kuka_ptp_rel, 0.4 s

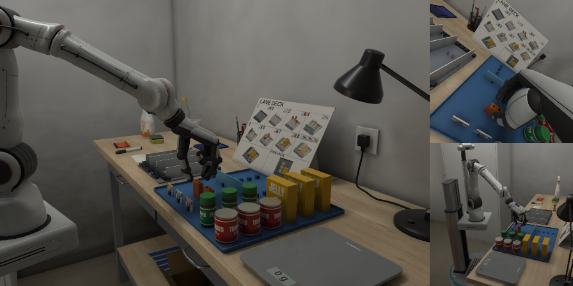R joints 38 -1 122 21 32 -53, 512 -260 82, -1 0 -100, 97 -26 -1, 32, tips 21 40 177, 34 93 178, 9 93 178, -14 57 93, -30 56 84. Torso joints 475. Base. Camera -159 -1023 423, 68 70 -23, 71 -70 -2

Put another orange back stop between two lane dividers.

PTP_REL {A1 -0.06, A2 1.16, A3 1.14, A4 2.67, A5 -2.48, A6 -1.42}
GRIP(31.9)
